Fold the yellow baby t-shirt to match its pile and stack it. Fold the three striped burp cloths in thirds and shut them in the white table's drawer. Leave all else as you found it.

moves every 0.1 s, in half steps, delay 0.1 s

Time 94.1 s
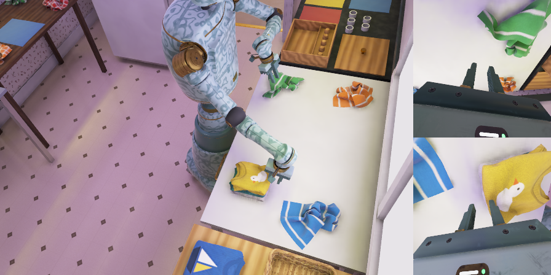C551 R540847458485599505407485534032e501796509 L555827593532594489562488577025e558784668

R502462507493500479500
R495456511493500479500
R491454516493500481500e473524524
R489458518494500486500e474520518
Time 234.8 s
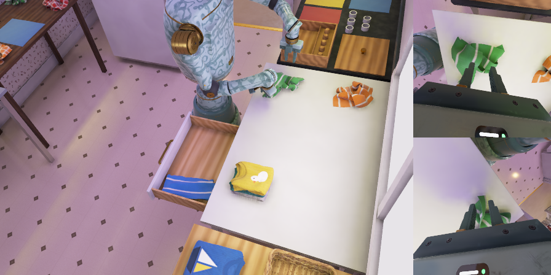C551 R541857600499591541439467572028e471820580 L578833634500600499588500452034e564786706

R499524518e495502505
R500516515e497502503
R500508506e498500501
hold
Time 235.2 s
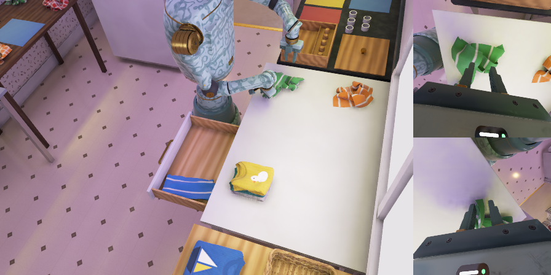C551 R541862604499591541439467572028e470821581 L578833634500600499588500452034e564786706

hold
hold
R500500500500500500472
hold
hold
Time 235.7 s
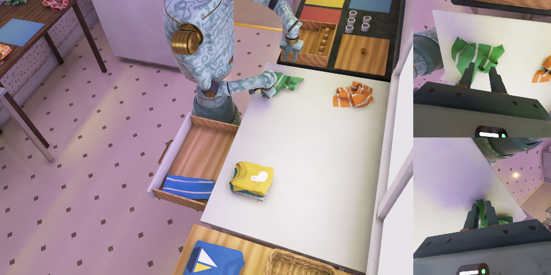C551 R541862604499591541439467572004e470821581 L578833634500600499588500452034e564786706

hold
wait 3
R501482498497498495500
R504462495492494492500e502500494
R508444492486492490500e508498494
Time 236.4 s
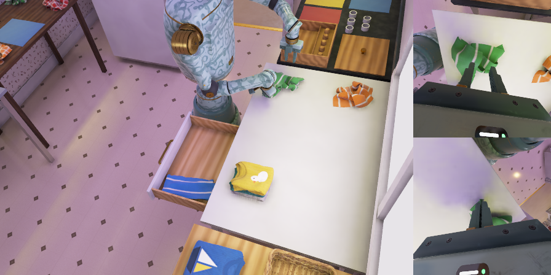C551 R542859603501592539438470572002e470821581 L578833634500600499588500452034e564786706

R511434489483490487500e515496490
R516432486482488483500e519496478
R517436482480486482500
R522440479481486480500
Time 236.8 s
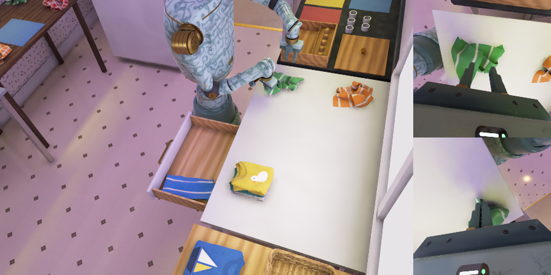C551 R545846601509596528430486570002e472820578 L578833634500600499588500452034e564786706

R525444478481488480500
R527444478479488480500
R527444476479486480500
R527444476479486480500e531480457
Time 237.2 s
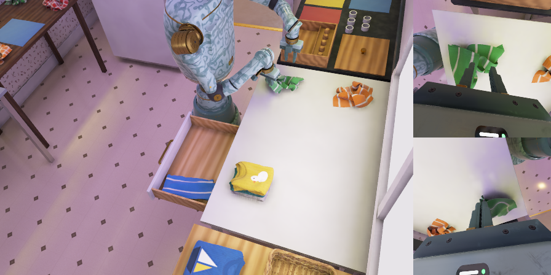C551 R550834596521597514423507563002e478818570 L578833634500600499588500452034e564786706

R527442478481486480500e534476453
R524438480480484482500
R524436480479482486500
R526434480477482485500e548454447
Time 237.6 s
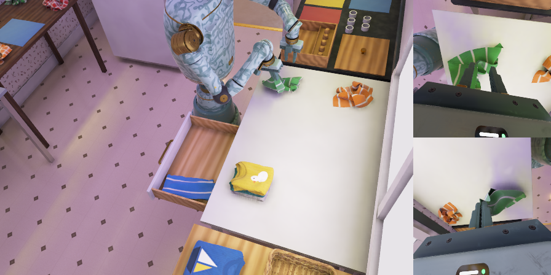C551 R555821592533594503419527552002e486813560 L578833634500600499588500452034e564786706

R526436482479482486500e545452450
R518448486484484489500
R513462491490488493500
R505480495
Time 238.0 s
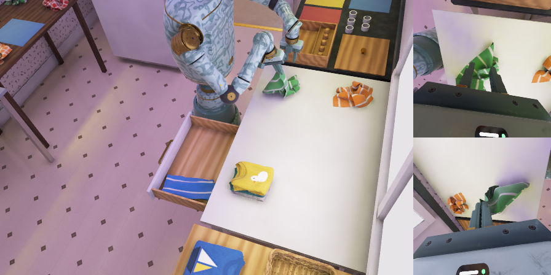C551 R560809588542591495416541536002e496802550 L578833634500600499588500452034e564786706

R501492498497498497500
hold
R500500500
hold
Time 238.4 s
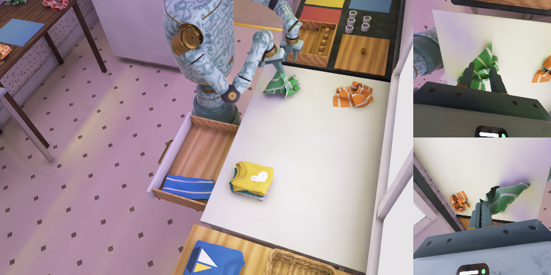C551 R561808588543590494416543535002e496802550 L578833634500600499588500452034e564786706

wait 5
R500498500
R501492498496494499500
R502486499490488499500
R507478498484480498500
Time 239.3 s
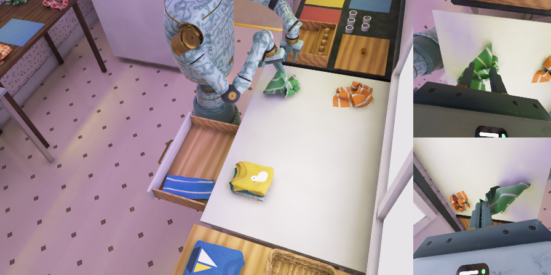C551 R561807588544590493416543532002e497800548 L578833634500600499588500452034e564786706

R509472496482474497500
R507470496480472498500
R507468496480472498500
R509468496480472497500
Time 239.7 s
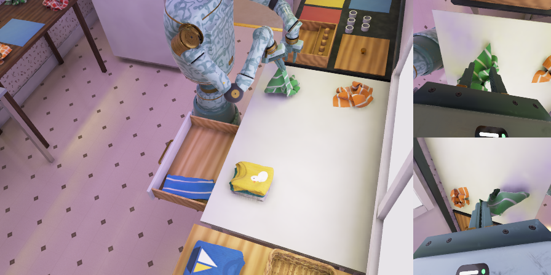C551 R563802587547588489413548509002e502793544 L578833634500600499588500452034e564786706

R509470496480472497500
R509468496478472496500
R509468498478472496500
R509468498480472498500e517462482
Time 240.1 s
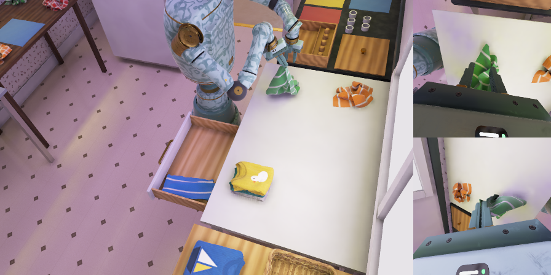C551 R564796586551585486414549487002e504789542 L578833634500600499588500452034e564786706

R509468498480472498500
R509466496480472497500
R509466498480472497500
R509464498478474496500
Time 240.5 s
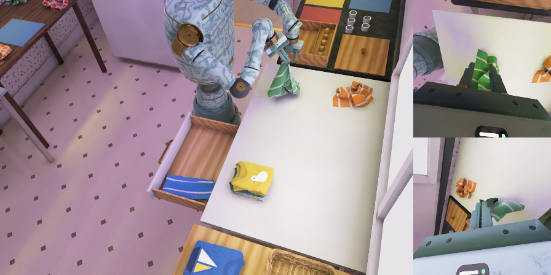C551 R567789585556582484420547462002e508781539 L578833634500600499588500452034e564786706

R509466498478474496500
R509466498478474498500
R509464496478474498500
R511464497478474498500
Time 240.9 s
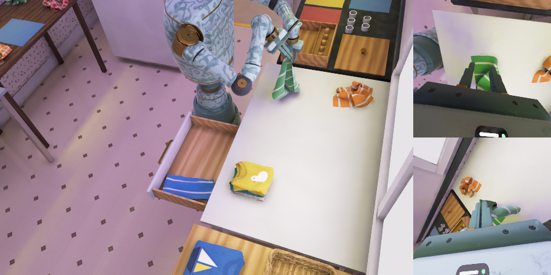C551 R569782585561578483431541441002e510775537 L578833634500600499588500452034e564786706

R511464499476474497500e507480498
R509464498476474497500e506488502
R509462498478474496500e506490502
R509464498478474496500e506486502
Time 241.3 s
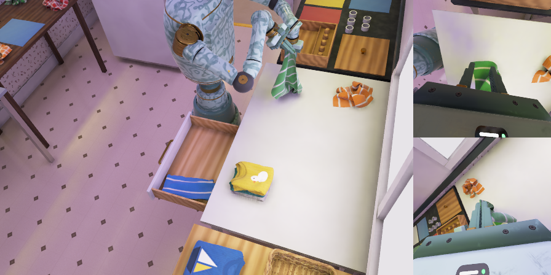C551 R571774584566573482447529420002e512770536 L578833634500600499588500452034e564786706

R511462499476474497500e506484500
R511460499476474497500e506486502
R510462501478474498500e505492504
R508462500478474496500e505496505
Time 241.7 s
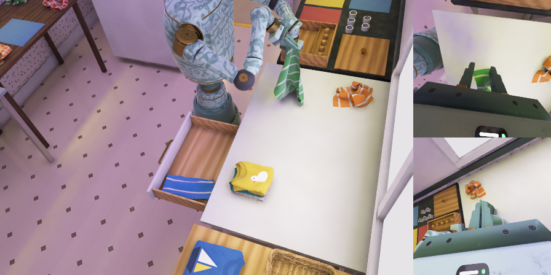C551 R573767584570569483462517409002e513767536 L578833634500600500588500452034e564786706

R508462500478476496500e505496505
R508470500482480497500e505496505
R506478500486486498500e503498503
hold
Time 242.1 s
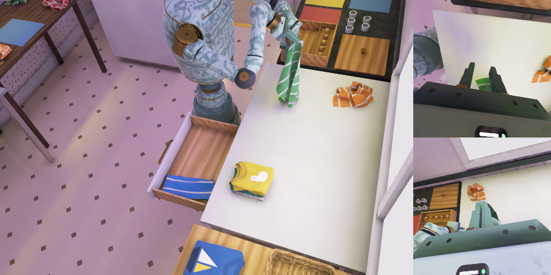C551 R575760584574565486478503402002e514766537 L578833634500600499588500452034e564786706

R500496500498498499500
hold
hold
hold
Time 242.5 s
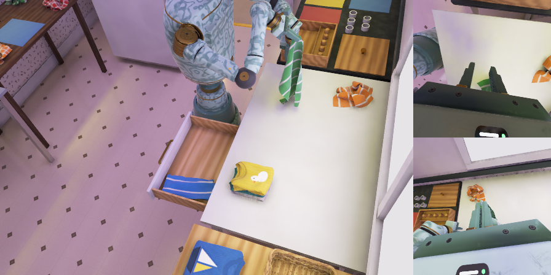C551 R576758584575564486482500402002e514766538 L578833634500600499588500452034e564786706

hold
R498498501
hold
hold
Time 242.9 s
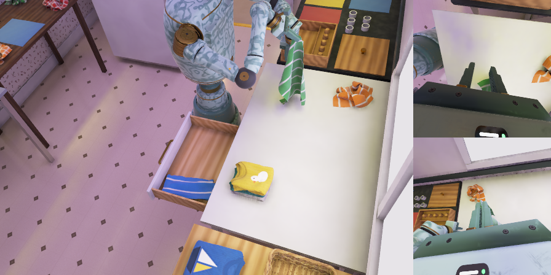C551 R576758584575564486482500402002e514766537 L578833634500600499588500452034e564786706

hold
hold
hold
hold
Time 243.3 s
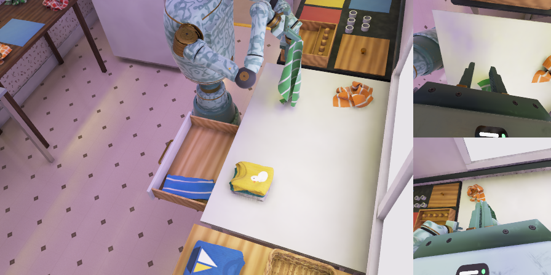C551 R576758584575564486482500402002e514766537 L578833634500600499588500452034e564786706

hold
hold
hold
hold
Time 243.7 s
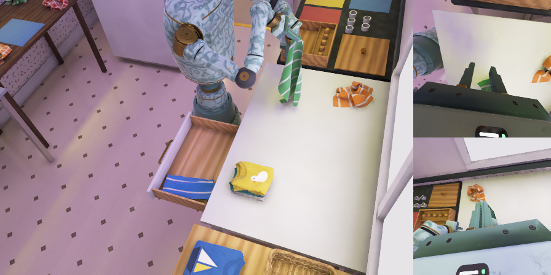C551 R576758584575564486482500402002e514766537 L578833634500600499588500452034e564786706

hold
hold
hold
hold
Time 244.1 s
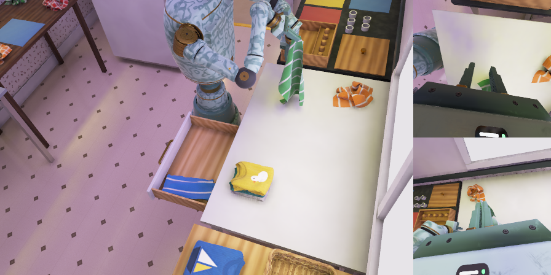C551 R576758584575564486482500402002e514766537 L578833634500600499588500452034e564786706

hold
hold
hold
hold
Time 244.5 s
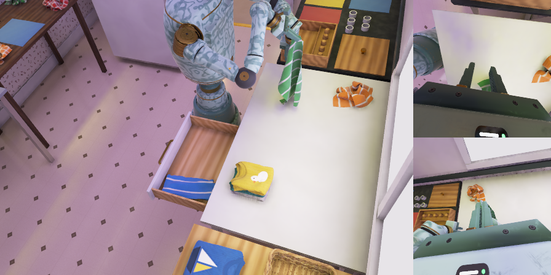C551 R576758584575564486482500402002e514766537 L578833634500600499588500452034e564786706

hold
hold
hold
hold
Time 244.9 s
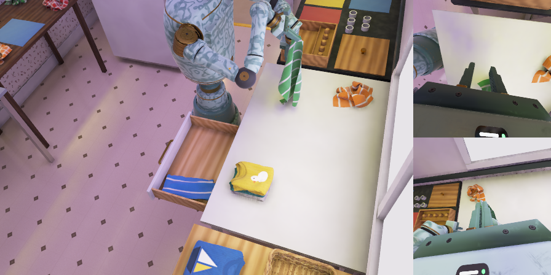C551 R576758584575564486482500402002e514766537 L578833634500600499588500452034e564786706

hold
hold
hold
hold
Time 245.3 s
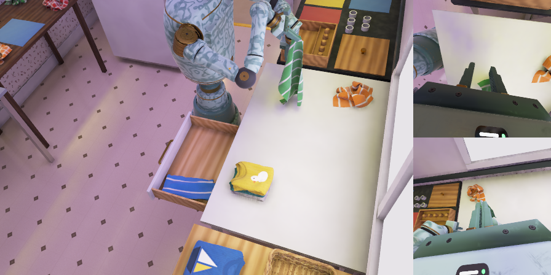C551 R576758584575564486482500402002e514766537 L578833634500600499588500452034e564786706

hold
hold
hold
hold
